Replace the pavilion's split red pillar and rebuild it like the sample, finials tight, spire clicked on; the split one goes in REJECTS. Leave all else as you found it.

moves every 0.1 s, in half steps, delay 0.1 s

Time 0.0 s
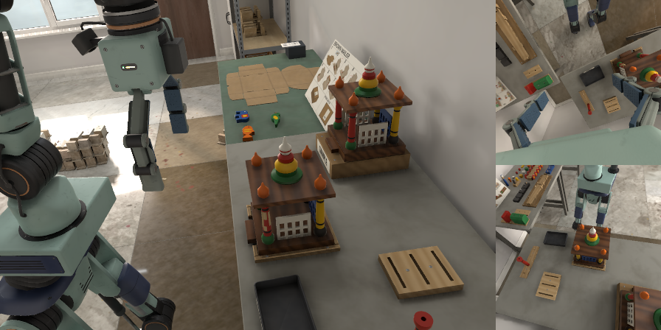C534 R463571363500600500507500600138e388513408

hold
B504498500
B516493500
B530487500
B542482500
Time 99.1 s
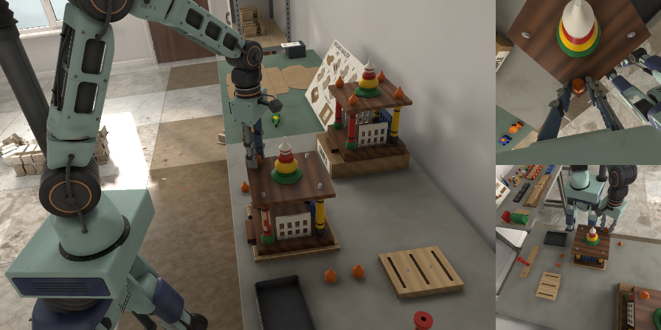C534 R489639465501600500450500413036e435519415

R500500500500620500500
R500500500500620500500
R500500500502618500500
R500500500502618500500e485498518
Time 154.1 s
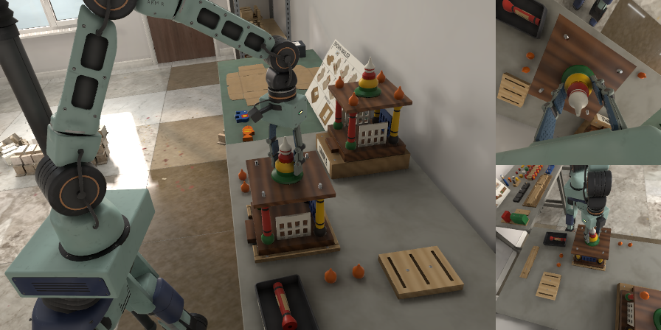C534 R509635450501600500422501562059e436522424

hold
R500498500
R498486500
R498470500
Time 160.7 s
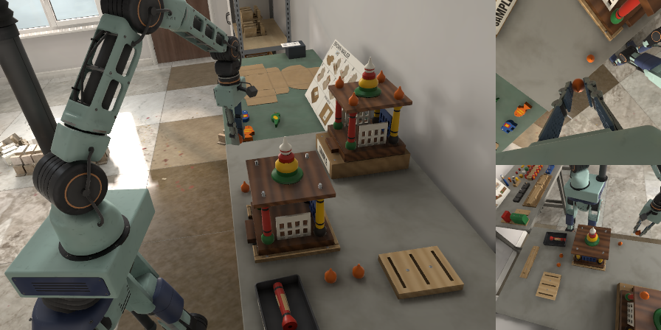C534 R474645510501600501467501406027e438533443

R517440409498438502500
R521464394498440500500
R522484388498444500500
R522496386498448502500
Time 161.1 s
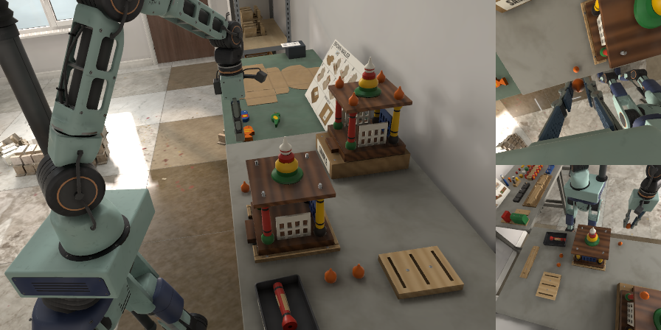C534 R478633490501600501513501401027e435523426

R522500390498452502500
R520500400498458500500
R513500425498468500500
R509502454498480500500
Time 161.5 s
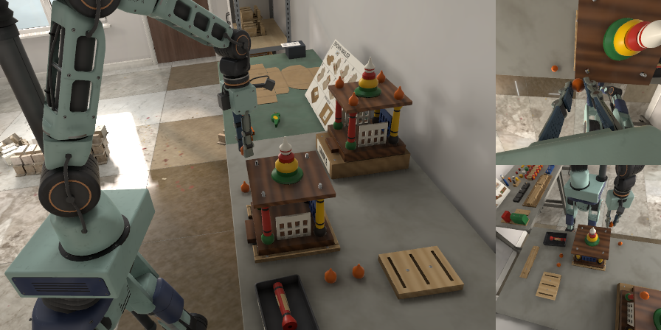C534 R482633467500600501545501411027e431517413

R505502479
hold
hold
hold
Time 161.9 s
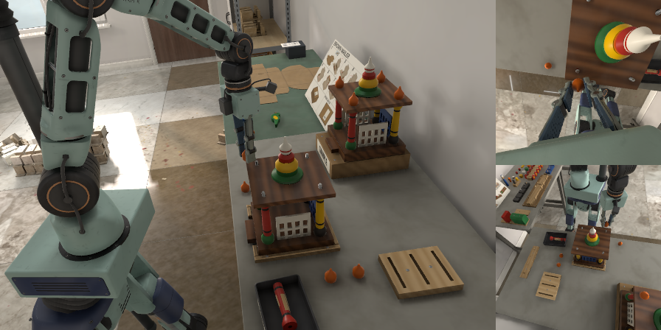C534 R483633463500600500550500414027e430516410

hold
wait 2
R510502503
R521504507
R527506508
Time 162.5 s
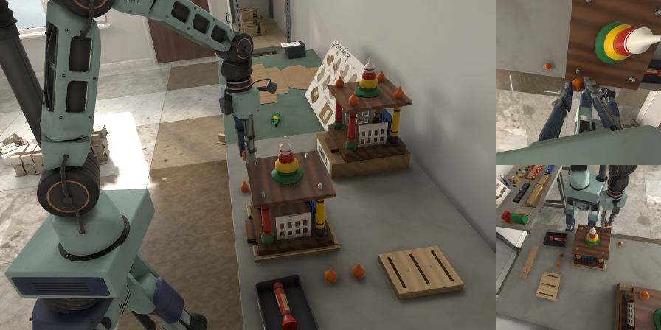C534 R484633463500600500550500414027e430517411

R525506506500498498500
R515508504
R504512501
R500514500
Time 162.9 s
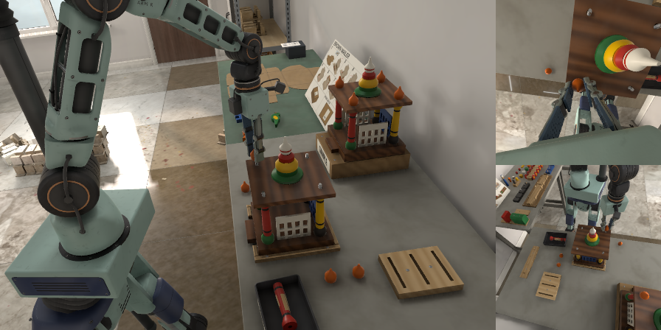C534 R489635465500600500551500414027e435519412

R500512500
hold
R500502500
hold
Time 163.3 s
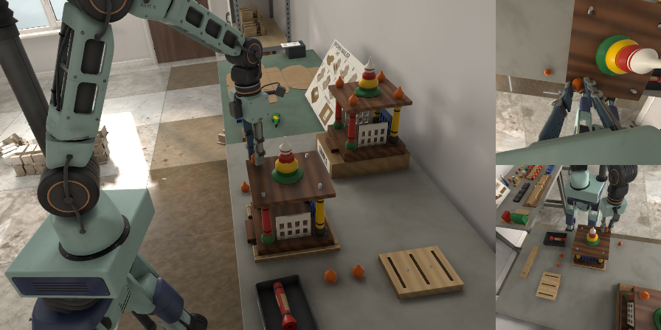C534 R489637465500600500551500414027e436519413

hold
R500508500
R500512500500508500500
R500510500502550500500e494500513
R500508500502596500500e488500518
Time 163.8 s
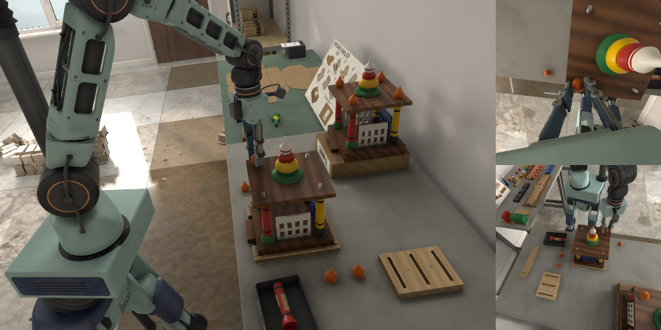C534 R489638465500600500545500410027e436519413

R500508500500616502500e488500518
R500508500500620502500
R500508500500620500500
R500508498502620500500
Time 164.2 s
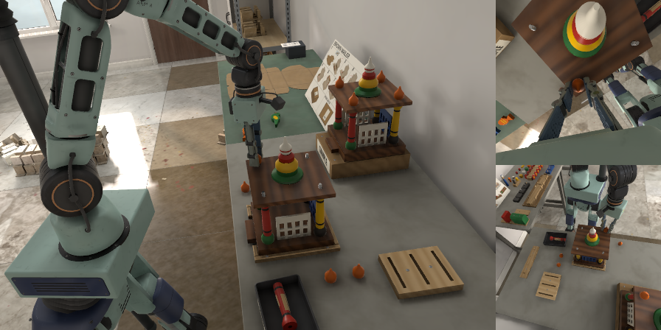C534 R489638465500600500462500407027e433519417

R500508498502620500500
R500508498500622502500
R500508498500620502500
R500508498500620500500
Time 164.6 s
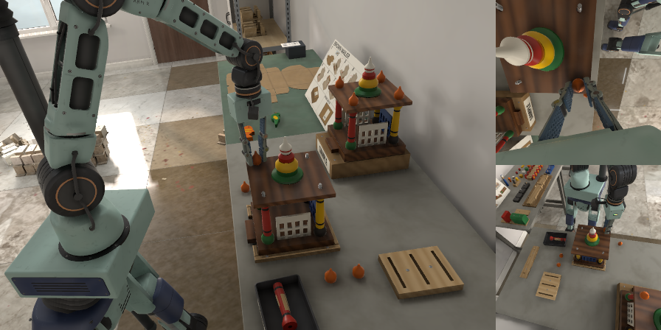C534 R489638465500600500404500472027e431519419

R500508498500622500500
R500508498502622502500e487502520
R500508498502620502500
R500508498500620500500
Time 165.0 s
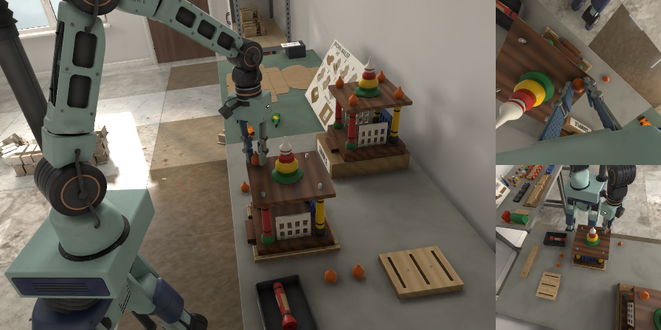C534 R489638465500600501418500558027e429519422

R500508498500620502500
R500508498500620502500
R498508498500622502500
R498508498500622502500
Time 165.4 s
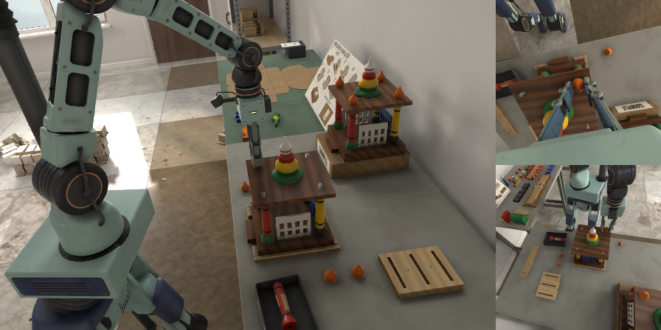C534 R489638465501600500494500600027e426519426

R498508498500620502500
R500508498500620502500e488506526
R500508500500622502500
R498508500500622500500
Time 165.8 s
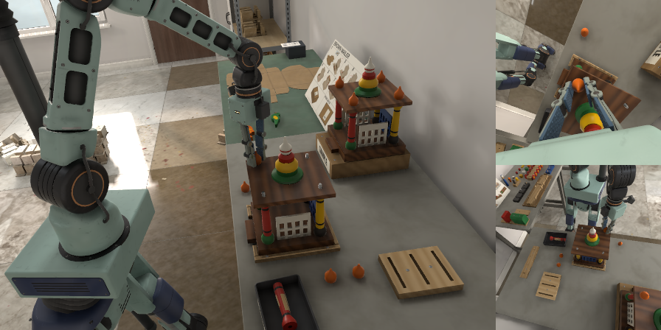C534 R489638465500600500574500567027e424520430

R498508500500622500500
R500508500500620502500
R500508500500620502500
R500508500500612500500
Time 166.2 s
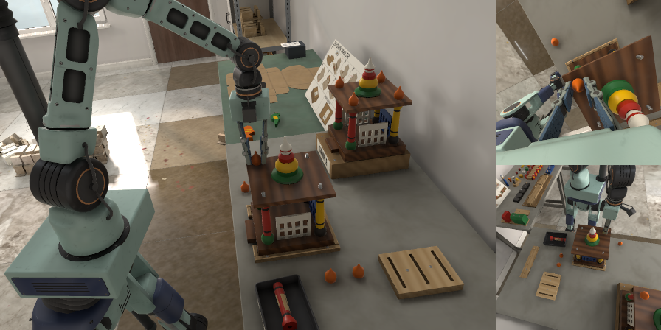C534 R489638465500600500599500483027e421521434

R500508500500570500500e487508522
R500508500500526500500
hold
hold
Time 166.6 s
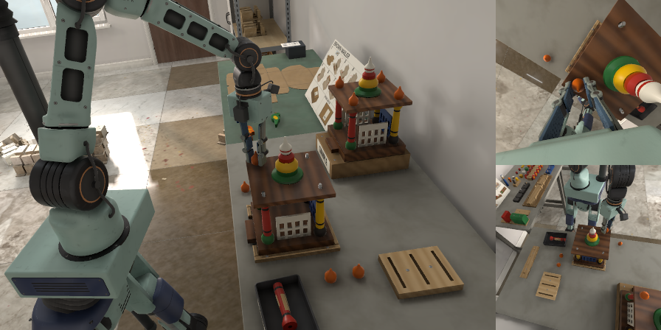C534 R489638465500600500583500444027e418522438

R500500500
hold
hold
hold
R500504500500450500510
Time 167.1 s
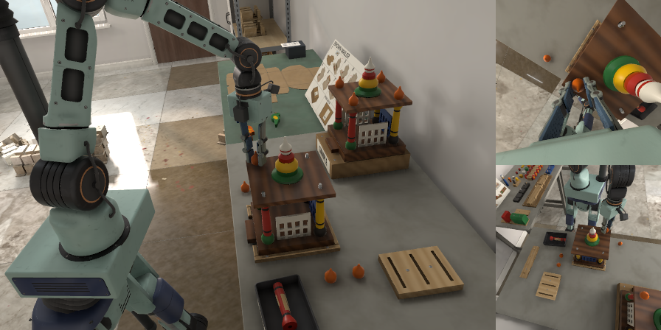C534 R489638465500600500583500444027e418522438

R500506500500400500509
R500506500500382500500
R500502500500382498500
R498498500500380498500
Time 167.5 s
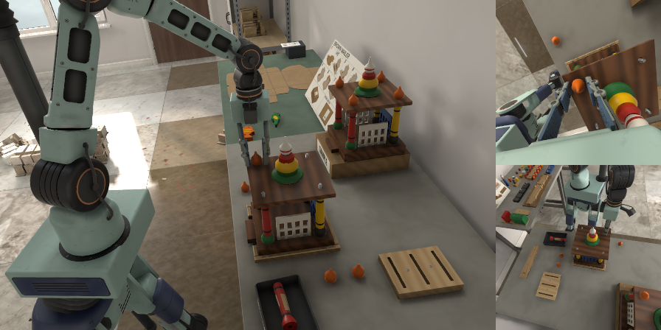C534 R489639465500600500599500510036e421521434

R500498500500382500500
R502500502500382500500
R500500500500380500500
R500500500500380500500
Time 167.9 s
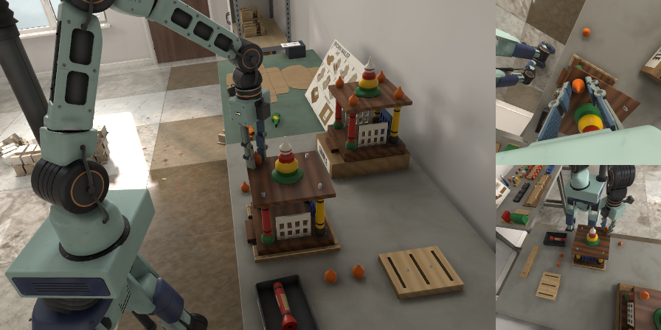C534 R489639465500600500554500584036e424520429

R500500500500382498500
R500500500500382498500e506498489
R498498498498380500500
R500498500498382500500
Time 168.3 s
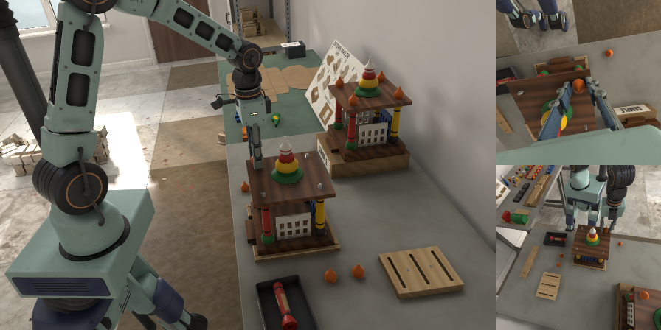C534 R489639465500600500467500594036e427519425

R502500500500382500500
R500500500500382500500
R500500500500380500500
R500500500500380500500
